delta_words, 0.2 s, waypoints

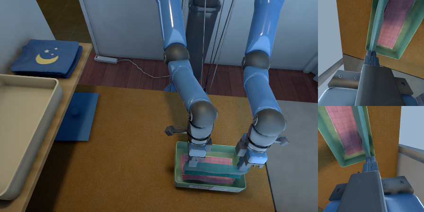R 127 678 221, 0 96 -29, -9 -29 -95, 3. L 299 679 207, -2 97 -24, 8 24 97, 2. Base. Camera 862, 1 83 56, 100 -2 0

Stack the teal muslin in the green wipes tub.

R down 40 near 10 tipnear 2 close 3 L down 40 near 10 tipnear 1 close 2
